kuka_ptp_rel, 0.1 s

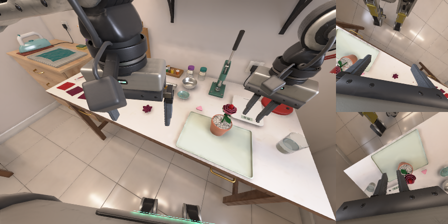R joints 100 58 -86 121 -79 98 -82, 362 -216 1054, 0 0 -100, 56 83 0, 26. L joints 109 34 -78 130 -63 97 -81, 265 89 1111, 0 0 -100, 0 100 0, 110. Torso joints 435. Base. Camera 117 9 1306, 65 8 -75, 12 -99 0

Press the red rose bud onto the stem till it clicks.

END
